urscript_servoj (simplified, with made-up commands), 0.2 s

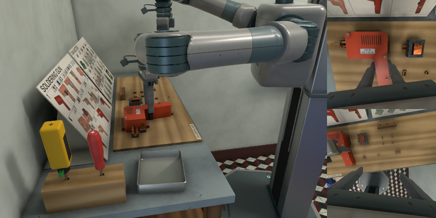R joints 111 26 -94 110 -70 89 -97, 518 -71 220, 0 0 -100, 0 -100 0, 128. L joints 93 36 -97 111 -90 84 -80, 558 154 56, 0 0 -100, 42 -91 0, 42. Torso joints 639. Base. Camera 367 1041 475, 13 -89 -43, -99 -13 -3
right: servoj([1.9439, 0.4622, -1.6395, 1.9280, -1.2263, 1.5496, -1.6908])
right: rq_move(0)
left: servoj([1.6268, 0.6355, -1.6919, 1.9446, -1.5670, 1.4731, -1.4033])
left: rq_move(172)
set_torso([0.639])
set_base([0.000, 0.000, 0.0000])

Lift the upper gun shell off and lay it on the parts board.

left: servoj([1.6385, 0.6356, -1.6851, 1.9455, -1.5535, 1.4839, -1.4037])
left: rq_move(191)
set_base([0.000, 0.000, -0.0002])
